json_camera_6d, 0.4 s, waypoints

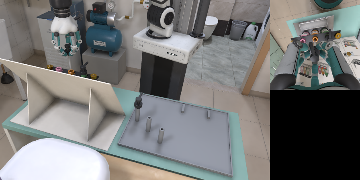R -278 -160 894, -5 80 59, 17 59 -79, 23, tips 0 -21 144, 18 -6 145, 11 15 145, -11 15 145, -18 -6 145. Base. Camera 634, 5 -80 -60
{"arm": {"position": [-0.278, -0.160, 0.894], "rotation": [0.985, -0.060, 0.164, 0.167, 0.593, -0.788], "gripper": 0.023, "thumb": [0.000, -0.021, 0.144], "index": [0.018, -0.006, 0.145], "middle": [0.011, 0.015, 0.145], "ring": [-0.011, 0.015, 0.145], "little": [-0.018, -0.006, 0.145]}, "base": [0.000, 0.000, 0.000]}

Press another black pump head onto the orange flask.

{"arm": {"position": [-0.278, -0.153, 0.897], "rotation": [0.985, -0.061, 0.164, 0.168, 0.591, -0.789], "gripper": 0.009, "thumb": [0.000, 0.001, 0.130], "index": [-0.017, 0.005, 0.117], "middle": [-0.010, -0.013, 0.118], "ring": [0.011, -0.013, 0.118], "little": [0.016, 0.006, 0.117]}, "base": [0.000, 0.000, 0.000]}
